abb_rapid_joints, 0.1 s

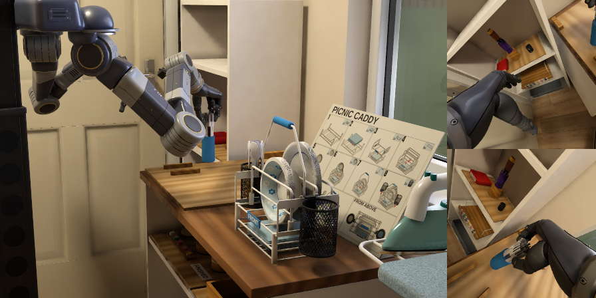R joints 35 49 -70 111 25 -80 35, 511 -65 169, 17 5 -98, 94 31 17, 35, tips 15 21 124, 24 71 126, 6 71 125, -9 40 59, -21 40 53. L joints 69 50 -75 131 37 -98 38, 405 222 176, 0 0 -100, -100 0 0, 96, tips 15 12 123, 21 -106 124, 4 -106 125, -13 -107 122, -28 -104 102. Torso joints 562. Base. Camera -526 -1711 530, 54 81 -23, 83 -55 0
T_ROB_R: MoveAbsJ [35.2,49.3,-69.9,110.6,24.9,-80.4,35.1], vmax, fine, tool0;
T_ROB_R: g_MoveTo 35.2;
T_ROB_R: Set_thumb [14.8,20.8,124.3];
T_ROB_R: Set_index [23.7,70.5,125.5];
T_ROB_R: Set_middle [6.3,71.5,125.0];
T_ROB_R: Set_ring [-9.5,39.9,58.5];
T_ROB_R: Set_little [-21.3,39.9,53.2];
T_ROB_L: MoveAbsJ [68.9,49.9,-74.6,131.2,37.5,-97.8,38.2], vmax, fine, tool0;
T_ROB_L: g_MoveTo 96.0;
T_ROB_L: Set_thumb [15.0,12.0,123.1];
T_ROB_L: Set_index [21.1,-105.7,124.2];
T_ROB_L: Set_middle [4.0,-106.2,125.3];
T_ROB_L: Set_ring [-12.6,-106.9,121.5];
T_ROB_L: Set_little [-28.2,-104.4,102.2];
Set_torso [561.5];
Set_base [0.0,0.0,0.0];

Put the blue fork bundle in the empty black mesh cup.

T_ROB_R: MoveAbsJ [42.3,51.5,-66.8,112.9,32.4,-81.3,29.2], vmax, fine, tool0;
T_ROB_R: g_MoveTo 20.6;
T_ROB_R: Set_thumb [15.9,35.9,121.2];
T_ROB_R: Set_index [22.6,62.3,123.3];
T_ROB_R: Set_middle [6.3,64.2,123.1];
T_ROB_R: Set_ring [-9.5,40.9,57.3];
T_ROB_R: Set_little [-21.2,40.8,51.8];
T_ROB_L: MoveAbsJ [68.6,50.1,-74.3,131.2,37.7,-98.0,38.3], vmax, fine, tool0;
Set_torso [560.2];
